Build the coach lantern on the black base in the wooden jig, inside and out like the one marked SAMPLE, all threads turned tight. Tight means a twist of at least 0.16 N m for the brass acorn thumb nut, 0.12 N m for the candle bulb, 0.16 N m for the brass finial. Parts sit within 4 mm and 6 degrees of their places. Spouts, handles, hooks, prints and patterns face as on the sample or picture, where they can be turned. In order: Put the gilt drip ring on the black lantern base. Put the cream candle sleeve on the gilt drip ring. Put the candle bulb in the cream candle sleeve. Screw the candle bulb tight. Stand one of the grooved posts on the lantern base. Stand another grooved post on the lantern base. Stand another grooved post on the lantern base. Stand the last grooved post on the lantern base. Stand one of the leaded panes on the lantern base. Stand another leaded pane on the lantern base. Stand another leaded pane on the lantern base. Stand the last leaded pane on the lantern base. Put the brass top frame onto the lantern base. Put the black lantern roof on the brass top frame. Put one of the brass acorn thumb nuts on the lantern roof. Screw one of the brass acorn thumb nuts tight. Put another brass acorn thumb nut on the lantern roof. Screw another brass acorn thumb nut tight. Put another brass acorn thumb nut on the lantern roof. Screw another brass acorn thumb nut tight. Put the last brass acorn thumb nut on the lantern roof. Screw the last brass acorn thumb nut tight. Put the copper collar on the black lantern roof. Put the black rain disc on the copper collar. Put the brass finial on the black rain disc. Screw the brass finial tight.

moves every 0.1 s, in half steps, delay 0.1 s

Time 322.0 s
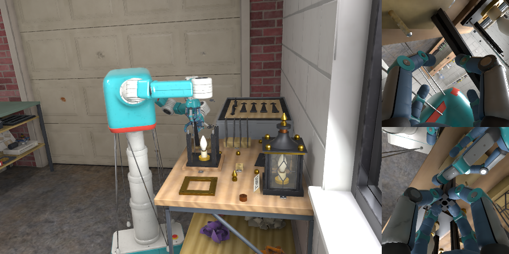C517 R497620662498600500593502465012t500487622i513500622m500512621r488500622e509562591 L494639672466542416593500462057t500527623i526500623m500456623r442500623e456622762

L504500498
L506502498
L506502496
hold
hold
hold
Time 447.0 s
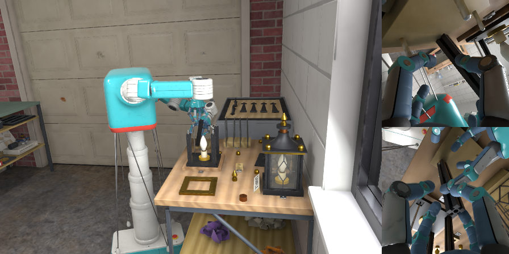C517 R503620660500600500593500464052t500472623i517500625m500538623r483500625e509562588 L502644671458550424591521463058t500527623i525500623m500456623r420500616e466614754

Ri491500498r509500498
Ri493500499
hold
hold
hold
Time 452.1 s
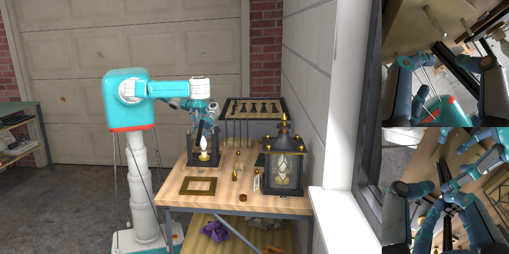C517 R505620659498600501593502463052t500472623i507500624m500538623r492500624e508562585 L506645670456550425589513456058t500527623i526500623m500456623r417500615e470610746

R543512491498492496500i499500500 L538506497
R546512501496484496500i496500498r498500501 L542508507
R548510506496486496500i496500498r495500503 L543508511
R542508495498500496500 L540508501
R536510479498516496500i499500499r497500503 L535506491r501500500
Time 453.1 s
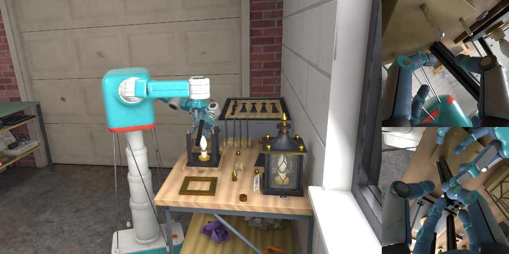C517 R505620658499600502592502461052t500472623i512500625m500538623r493500624e508562584 L506645669456549425589513456058t500527623i526500623m500456623r417500615e470610746

R546512503496486496500 L543508511
R541510493498500496500i493500497r505500496 L540506501
R534510476498516496500i495500498 L535506491
R530512468498522496500 L531506482
R529512464498520498500 L530506478r501500500
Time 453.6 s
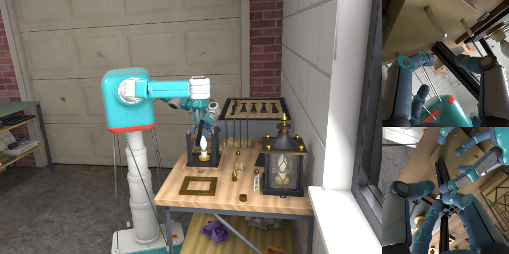C517 R505620659499600501594501466052t500472623i504500622m500538623r488500625e508563586 L506645670456550426589513456058t500527623i526500623m500456623r416500614e470610747

R532512472498506498500 L533506486
R537514487496492498500r504500497 L536506497
R542514499496484498500 L540506505
R544514503496486498500r504500497 L541506509
R540512495498498496500i495500498 L540506501
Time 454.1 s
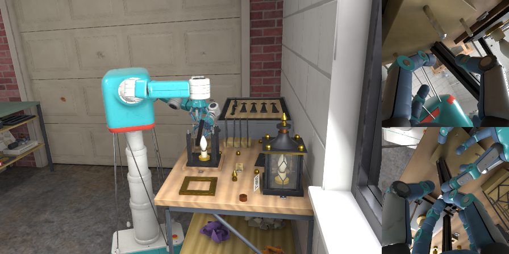C517 R505620659498600501595502467052t500472623i503500622m500538623r491500622e508563586 L506645670456549425589513456058t500527623i526500623m500456623r416500614e470610747

R536510481498514496500 L535508491
R530510468498522496500 L531506482
R529510464498520496500 L528506476
R532510476498506496500 L531506484
R539510491498492496500 L536506495
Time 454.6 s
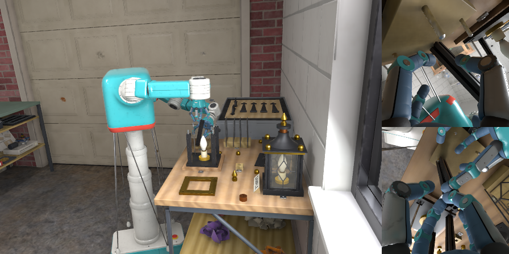C517 R505620658499600501592501460052t500472623i504500623m500538623r494500621e508563584 L506645669456549425589513456058t500527623i526500623m500456623r416500614e470610746

R539510493498492498500 L536506499
L536506497
R537508489r505500497
hold
R537508491498502496500r506500496 L536508497
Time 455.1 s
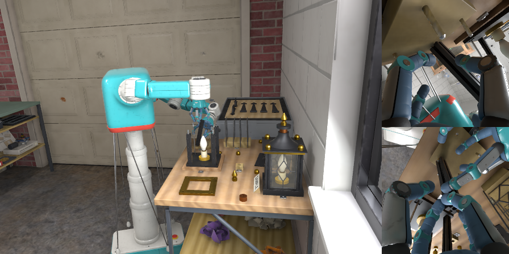C517 R505620658498600501594502465052t500472623i502500622m500538623r491500622e508563586 L506645669456549425589513456058t500527623i526500623m500456623r416500614e470610747

R546508499498494496500 L542510505
R552510508498490496500r506500496 L547512512512484521500r501500500
R548508498500500496500 L544512503512484523500
R543508483500514496500 L539512489
R538508473500522496500r509500495 L534512478r502500501
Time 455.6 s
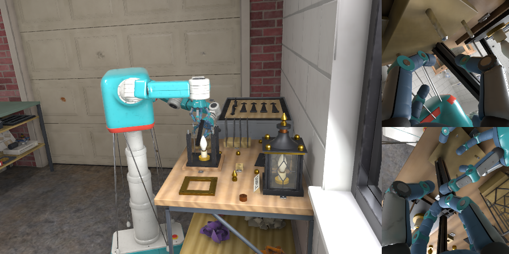C517 R506621659499600500595501470052t500472623i497500620m500538623r486500622e508563588 L506645670455550426588514455058t500527623i526500623m500456623r414500614e471609746

R536510469500522496500 L532510474r501500501
R518506497500494502500r506500496 L516504497502500502500
L518504499r502500501
hold
hold
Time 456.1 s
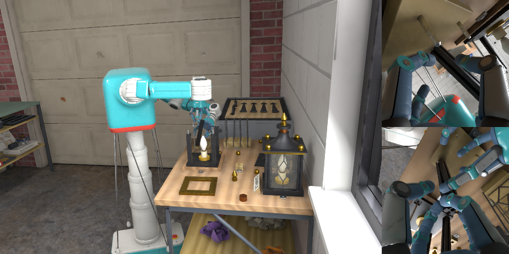C517 R506621659496600501594504467052t500472623i498500620m500538623r487500621e508563587 L507646669454549426587508452058t500527623i526500623m500456623r413500613e470610746

Lr502500501
L510502499507492511500
R517504493498502496500r506500496 L502500502511486517500
R515504493498504496500 L494500504514482523500
R513502493498506494500 L490498505514480525500
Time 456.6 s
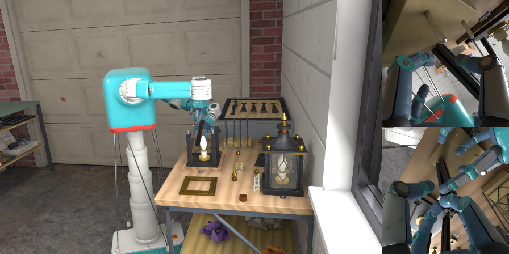C517 R506621659498600500594502466052t500472623i498500620m500538623r487500621e508563587 L506646670455550426588514455058t500527623i526500623m500456623r413500613e470610748

L492498505512482521500r501500500
R513502493r505500496 L498500502
hold
R512502495
hold
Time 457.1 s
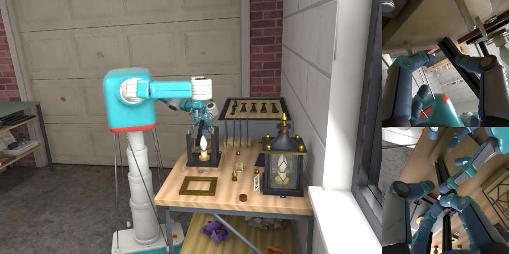C517 R505621659500600500593500464052t500472623i499500620m500538623r487500619e508563587 L503645671456549425590525464058t500527623i526500623m500456623r414500613e467613752

Lr502500502
hold
Li501500500
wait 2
Lr502500501
hold
